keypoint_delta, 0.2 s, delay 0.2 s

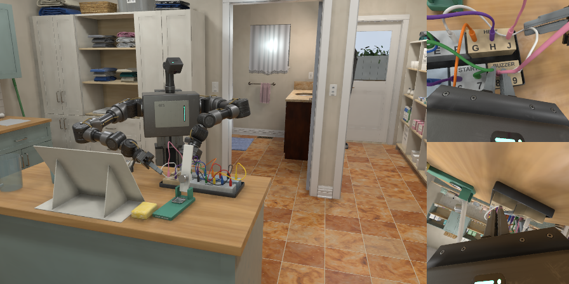R -264 562 1592, 79 47 -38, 6 57 82, 3. L -154 569 1648, -38 79 -48, -78 1 63, 10. Base. Camera 631, 0 25 97, 100 0 0

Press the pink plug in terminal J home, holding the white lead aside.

R499499500499498496500503503 L501501499491500508508500494
